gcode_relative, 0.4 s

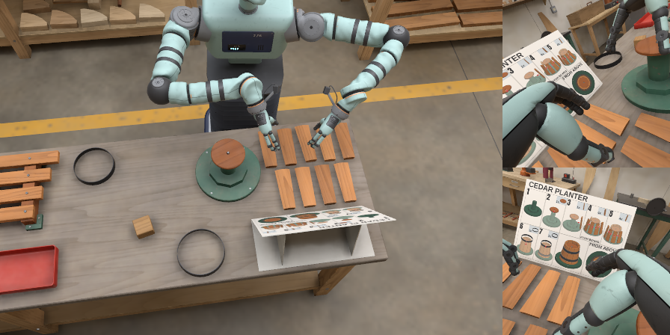R 478 93 1045, 1 53 -85, 100 -5 -2, 81, tips 13 -11 103, 18 89 104, 3 90 105. L 458 231 1009, -8 -40 -91, -93 36 -7, 59, tips 13 -4 105, 18 -75 106, 4 -77 105. Base. Camera 1271 -78 2381, -45 5 -89, 3 100 4

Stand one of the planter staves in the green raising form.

T2 G91 G1 X-11.8 Y-32.5 Z-21.3 A5.3 B-3.5 C-14.4 S61.4
